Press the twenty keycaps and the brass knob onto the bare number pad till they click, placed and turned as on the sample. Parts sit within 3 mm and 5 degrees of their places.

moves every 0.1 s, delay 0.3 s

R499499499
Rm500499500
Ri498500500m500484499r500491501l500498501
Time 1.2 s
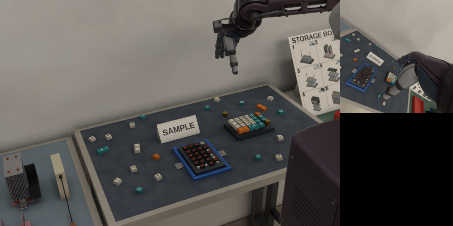C532 R530605480500600500472500596081t513490603i518589604m503590605r489590602l476588586e603556440

R499500498i496500500m500463488r500464495l502480506
Ri496500500m501453468r502447473l505455497
Ri497500500m502466463r502458456l506449473
Rr502481463l503469461
Rl502491469
Rm500499495l500500489
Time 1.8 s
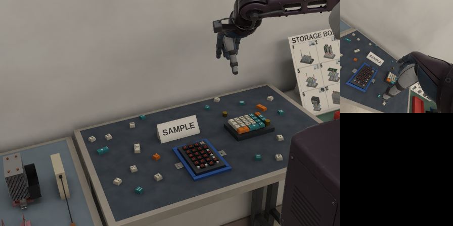C532 R530605480500600500472500596064t513490603i514589604m504544583r490542586l480552589e603556440

Rm500500496r500501496l501500496
Rr500500498 B503497505
B512491518
Rr500500499 B523482535
B534474551
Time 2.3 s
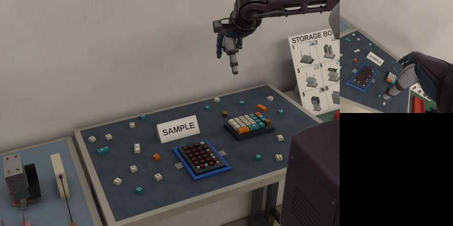C532 R530605480500600500472500596061t513489603i513589604m505537563r491534557l482532552e603556440

B542468562
B547465568
B547465569
B544468565
B538472556
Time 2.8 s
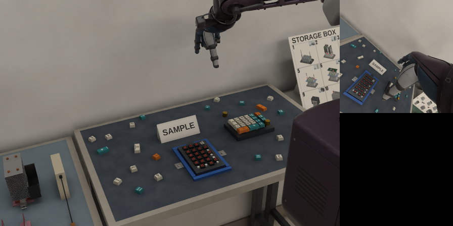C532 R516605491500600500457500590061t513489603i513589604m505537563r492533556l482532551e596556460

B528479541
B516488524
hold
hold
hold
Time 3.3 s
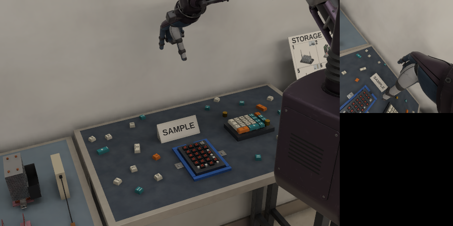C532 R496605502500600499440501580061t513489603i513589604m505537563r492533556l482532551e579556488

hold
hold
hold
hold
hold
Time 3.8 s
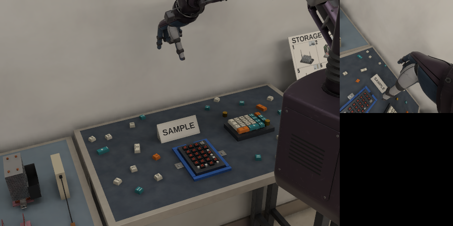C532 R495605501500600500439500580061t513489603i513589604m505537563r492533556l482532551e578556490

R500501498
R500507499e500507500
R500513499e500513500
R499514498e500515500
R499507498e500509500
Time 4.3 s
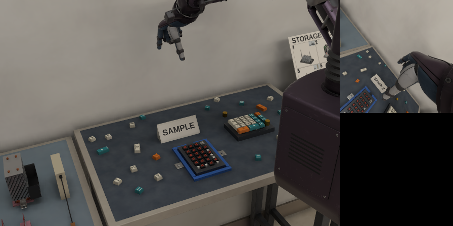C532 R496605501500600500439500580061t513489603i513589604m505537563r492533556l482532551e578556490

hold
hold
hold
hold
R507506504500504500500t500507501i500493501
R515513510501509499500t500511498i500489497
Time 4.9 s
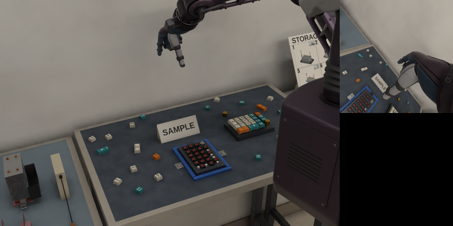C532 R495609501500600500439500580061t513489603i513589604m505537563r492533556l482532551e578561490

R527523518501515499500t500512494i500486490
R535530524502520498500t500512488i500488487
R541535529502524498500t500511489i500490491e515505506
R543537531502525497500t501512493i501490496e511501502
R544538531501526497500t501511497i501490499e510504504
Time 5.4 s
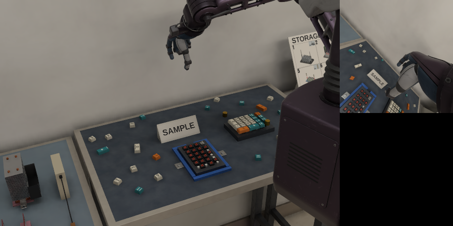C532 R503616507501600500452500588040t513502600i513573598m505537563r492533556l482532551e581562492

R545538532501526497500t501507499i501495500
R545538532501526496500t500503499i500497500
R544538532501526496500i500499500
R544538532501526496500
R544538532501526497500t500501500
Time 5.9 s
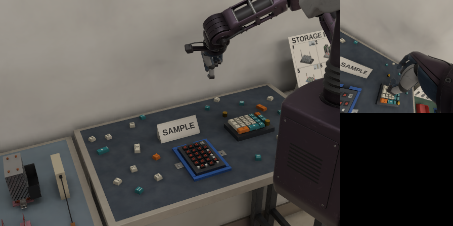C532 R525635524506600501494499600018t514518591i514560592m505537563r492533556l482532551e587565495

R545539532500526497500i500497499m500500499l500500499
R545539532500526497500t500501500i500499500m501500500e503526510
R545538532500526497500m501500500e500527509
R544537532500525497500i500501500m500500501e500531509
R544537532499525497500m499500500e502538509
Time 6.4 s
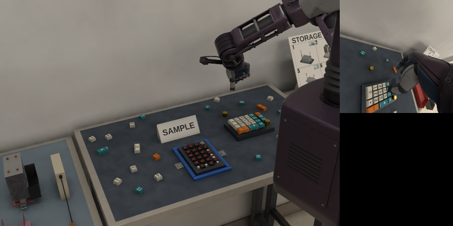C532 R548655540511599497538499592016t514519590i514558591m505537562r492533555l482533550e591577501

R542536530499524497500
R533532524499519498500
R522526516500513499500
R512518508500507499500
R505512502
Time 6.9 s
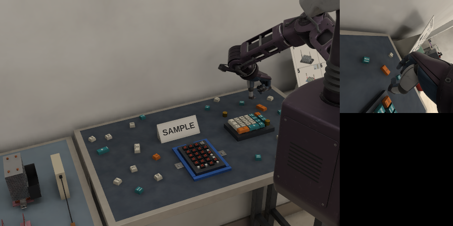C532 R570674557513599489574497568016t514520590i514559591m505537562r492533555l482532550e591594506

hold
R499501499501500500500
hold
hold
hold
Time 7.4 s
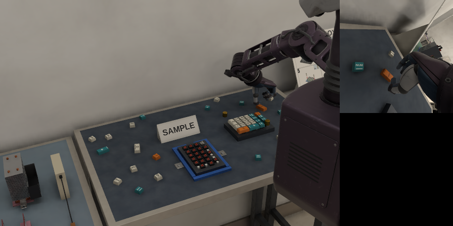C532 R574681560513598488579497561016t514520590i514559591m505537562r492533555l482532550e588604506

hold
hold
R500498498
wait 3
R499507500500499500500t500497500i500503500
R499513501
R499511500t500498500
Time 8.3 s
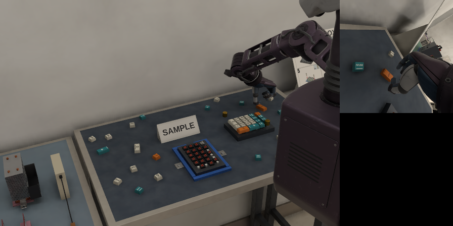C532 R574681560513598488580497561016t514520590i514559591m505537562r492533555l482532550e589603506

hold
hold
R500499499
hold
hold
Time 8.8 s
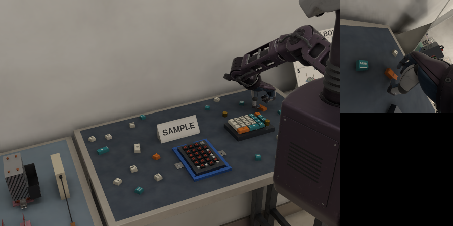C532 R574685561513598488579497561020t514517590i514562591m505537562r492533555l482532550e587607506

hold
R499505499t501506500i500494500
R499511499i500497500
R499510499t500503499i500497499m500500498r500501498l500501499
Rt500507500i500495500m501500500r500501500l500500501
Rm500500501r500500501l500500501
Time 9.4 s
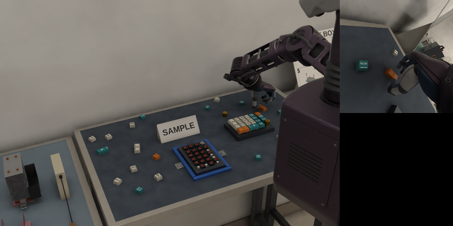C532 R574686561513598488579497561018t514518590i514560591m505537562r492533555l482532550e587607506

Rt500501501i500496501m500500501
Rt501500500i500496500
Rt500498499i500498499r500500499l500500499
Ri501498499m500500498r500500498l501500498
Rt500502499i501496499m500500497r500500497
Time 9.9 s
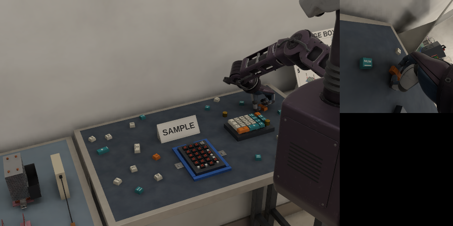C532 R574688561513598488579497561007t514526591i515554592m505536562r492534556l482533550e586610506

R500498499i500497499l501500498
R500496499m500500497r500500498l500500498
R500493499t500503499i500498499r500500498
R500490498501499500500m500500498
R497487495501495500500r500501499l500501499
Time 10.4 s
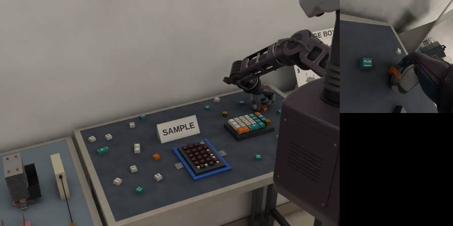C532 R574688561513598488579497561007t514525590i515551591m505537560r492534553l483533548e586609506

R493484489500489500500r500501499
R487481479500479500500
R481481468500469500500e528471500
R475484460500460500500e531474498
R472489455499454500500e531486498
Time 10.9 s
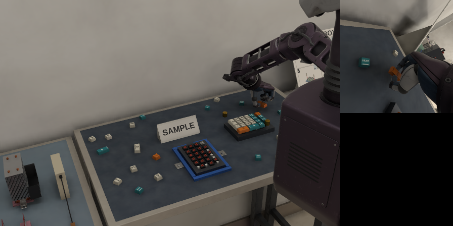C532 R573683559514598490574496567006t514525590i515552591m505537557r492534551l482534546e589603506

R471495453499452500500e532497498
R471498453499452500500e531504498
R471500453499452500500e529513498
R471500453499451500500e530522497
R472500454500452500500e529525497
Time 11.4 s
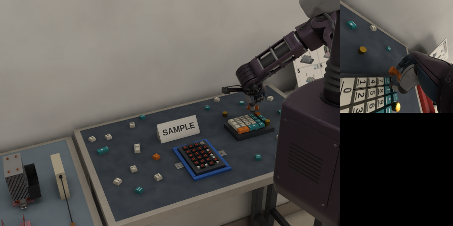C532 R561677541518598501515496599006t514525590i515552591m505537557r492534551l482534546e603593506

R472500454500451501500e526526496
R472500454500452501500e517518497
R473502454499451500500e510512496
R472501455499451500500e502508499
R472501456499452500500e494502502
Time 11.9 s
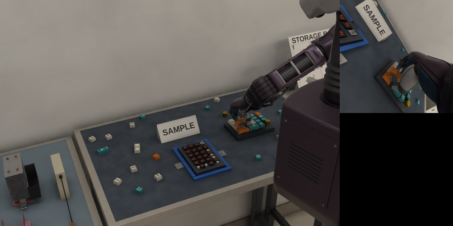C532 R547676518511598514437496578006t514525590i515552591m505537557r492534551l482534546e616602505

R472501456500452500500
R474501458500455500500
R478501465499462501500
R483501474499471500500
R490504485499483500500
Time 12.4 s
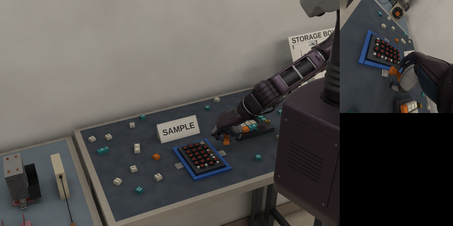C532 R533677496498598518400497505006t514525590i515552591m505537557r492534551l482534546e614605505

R495506492500492500500
R498506496500497500500
hold
hold
hold
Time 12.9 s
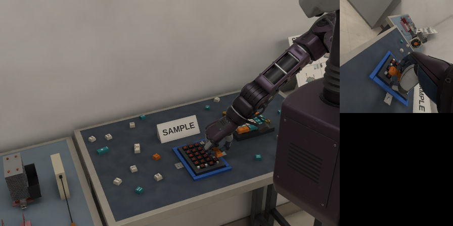C532 R525678484490598515407497462006t514525590i515552591m505537557r492534551l482534546e602598507

hold
hold
hold
R500500500
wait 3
R499500500500501500500
R498502501500502500500
R498507501500502500500
R499511500
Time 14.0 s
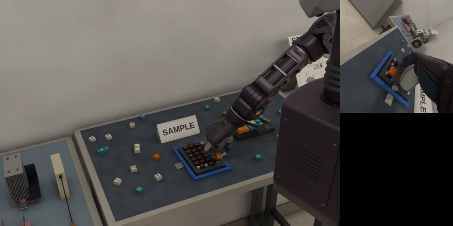C532 R525679484490598515408497462006t514525590i515552591m505537557r492534551l482534546e602599507

R500509499
hold
hold
hold
R500500499t500501500i500498500
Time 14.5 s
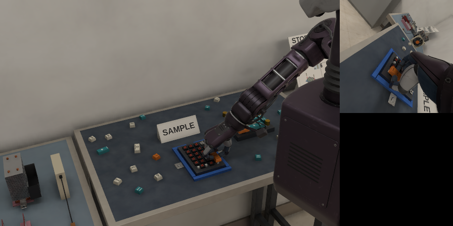C532 R525682485491598515407497463006t514525590i515552591m505537557r492534551l482534546e602602507

R500501499t501500500i500499500
Rt500498500i500502500
R499498499t500497500
R500490499t499498500
R501483499500500499500t499500500i500502500
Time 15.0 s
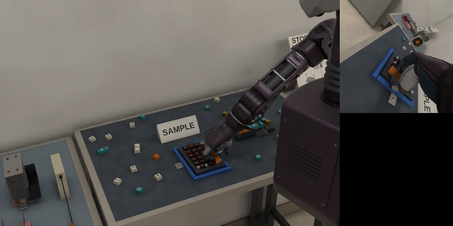C532 R525683485491598515407497463007t515525590i515552592m505537557r492534551l482534546e602603507

R505485502503501493500t500501500m500500503r500500502l500500501
R509493504505502488500m500500504
R509499505505502488500m500500504l500500501e483475497
R507500503503501491500r500500502l500500501e487482497
Rl500500501e492490498
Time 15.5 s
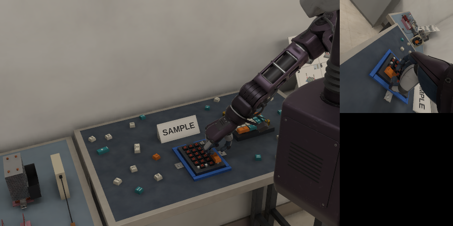C532 R526678486496598517407502464010t514523590i515555592m505536559r492534552l482534547e601597506

R501499500501500498500m500500501r500500502l500500501
R500499499l500500501
Rl500500501
Rr500500501
Rl501499501
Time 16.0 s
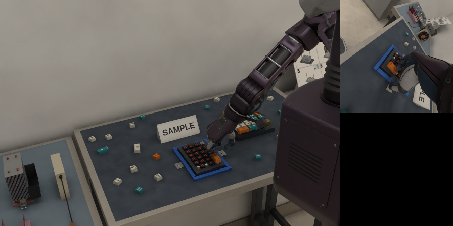C532 R529678487507598521407514466010t514524590i515555592m505536562r492534554l482534548e596590505

R500501499l501499501
R499505499500502500500
R499510498500503500500
R499514498
R500515499
R502513499
R503509499i499503504
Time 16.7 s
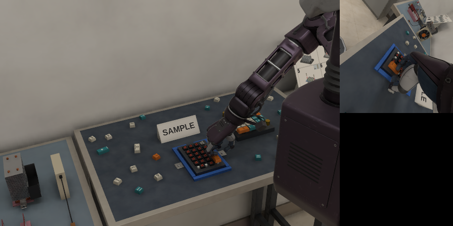C532 R529680487507598521406513468009t514524590i515555591m505536562r492534556l482533550e596592506

R504500499i498505505
R503491499i498505506
R502490499i499505505
Ri499501502
Ri500499499
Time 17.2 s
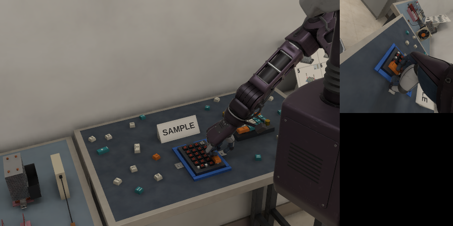C532 R529680487506598520406513469010t514524590i515555590m505536562r492534556l482533550e596594506

Ri501498498
hold
R499494499i500499499
R499485499
R498477500499504501500
R495475501496511502500
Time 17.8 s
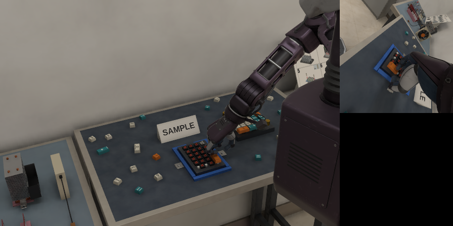C532 R529678487507598521406514468010t514524590i515556592m505536562r492534556l482533550e596591506

R491473503493520503500
R487470504490528505500e514503500
R486470504490529507500e516508501
R489475503492525507500
R492482502495518505500
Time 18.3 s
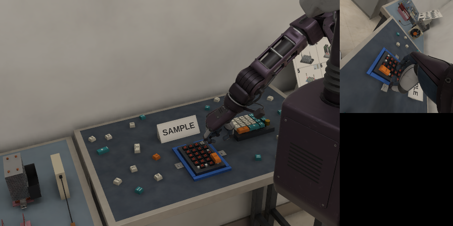C532 R527668488507599515402510481010t514524590i514556592m505536562r492534556l482533550e599586504

R495488501497512503500
R497494500499506502500
hold
R499499499
R499499499500500500500
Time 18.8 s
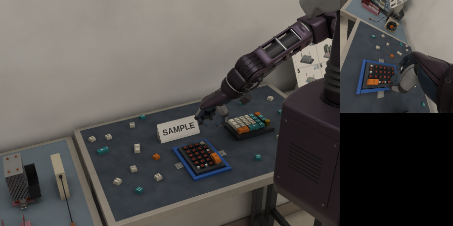C532 R522657489501600500402501519010t514524590i514556592m505536562r492534556l482533550e604588505

hold
hold
R500500497499501500500
R500500494496502500500
R499499490491504501500
R498498485485507502500
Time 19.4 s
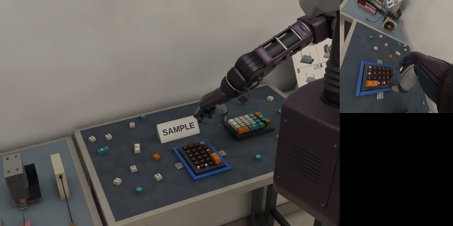C532 R522656489500600500402500521010t514524590i514556592m505536562r492534556l482533550e604588505

R497497480480510502500
R496495475474512502500e504503501
R495490472470514502500e503502500
R493486470465517502500e503504500
R491480469460520502500e504507500
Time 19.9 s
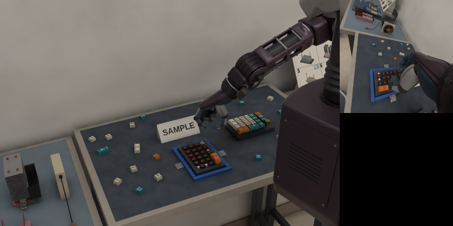C532 R521655482497597477405504532010t514524590i514556592m505536562r492534556l482533550e605590505

R488474472456523501500e507509501
R486468476452525500500e506507500
R484463482447527499500e506509500
R482459491444529499500e507511500
R482457501441531497500e509511500
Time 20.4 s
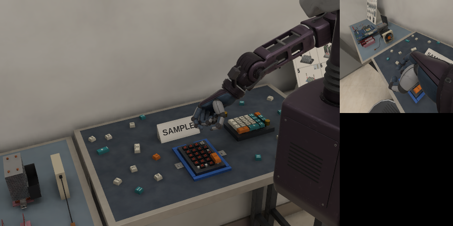C532 R516645466477562425420531551010t514524590i514556592m505536562r492534556l482533550e607592505

R482457512438532496500e511511500
R483460523436533495500
R486467534434533494500
R490476543433533494500
R494486550431534494500
